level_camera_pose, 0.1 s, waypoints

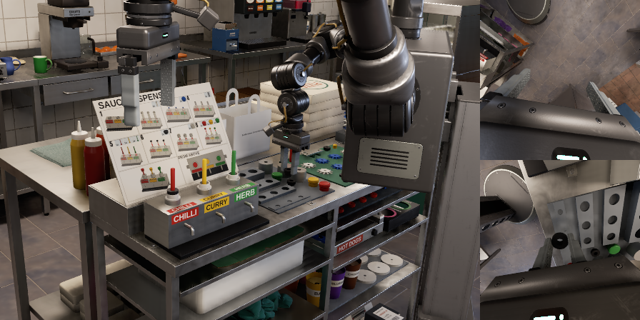R 171 624 1641, 0 100 0, -69 0 73, 30. L -124 223 825, 0 100 0, -30 0 -95, 110. Base. Camera 746, 1 34 94, 100 -3 0
R543656660500600500431500573030 L469556456500600500470500405110 B500500500

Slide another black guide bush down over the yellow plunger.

R528646643499600500432499573027 B500500499
